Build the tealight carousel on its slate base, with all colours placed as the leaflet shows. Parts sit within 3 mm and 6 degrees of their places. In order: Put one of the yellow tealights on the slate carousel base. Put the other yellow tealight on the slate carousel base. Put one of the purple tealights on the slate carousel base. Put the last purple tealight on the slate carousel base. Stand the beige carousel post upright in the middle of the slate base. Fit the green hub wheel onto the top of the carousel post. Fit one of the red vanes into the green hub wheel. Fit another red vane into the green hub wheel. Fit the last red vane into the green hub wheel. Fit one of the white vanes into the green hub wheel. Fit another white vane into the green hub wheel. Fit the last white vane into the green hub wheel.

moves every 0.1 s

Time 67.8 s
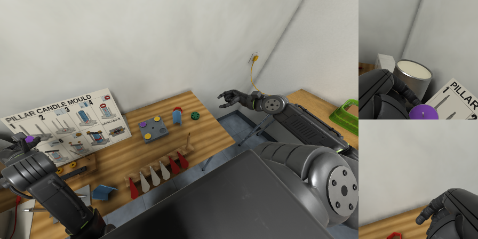C554 R546599348418558504504500600030t513510605i513568605m505537562r492534555l482533550e613578255 L368592293462545580591505541021t513484604i513438605m506462555r491464549l481465544e440625222 E473554

L563513528501525500500e490502461
L563514528499525499500e478499463
L563515528498525499500e476498472
L563516528496524499500e477497482
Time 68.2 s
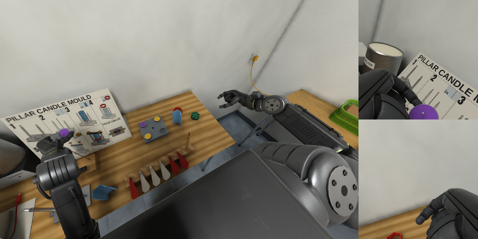C554 R546599348418558504504500600030t513510605i513568605m505537562r492534555l482533550e613578255 L392597304487546588599505512021t513484604i513438605m506462555r491464549l481465544e437625211 E473554

L563516528495524499500e484497492
L563516528494524499500e487497501
L562516529493524500500e487497507
L562518529491524500500e489498513
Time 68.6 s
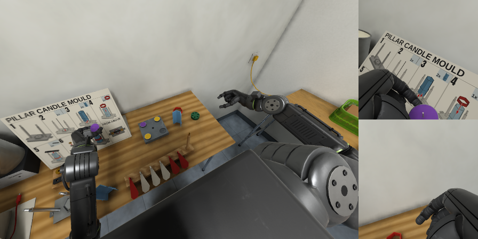C554 R546599348418558504504500600030t513510605i513568605m505537562r492534555l482533550e613578255 L414603314510552585599504486021t513484604i513438605m506462555r491464549l481465544e432625210 E473554

L561519529490524501500e493498519
L561521528489524502500e497498522
L560523528489524503500e499498525
L558527526488524504500e499497525
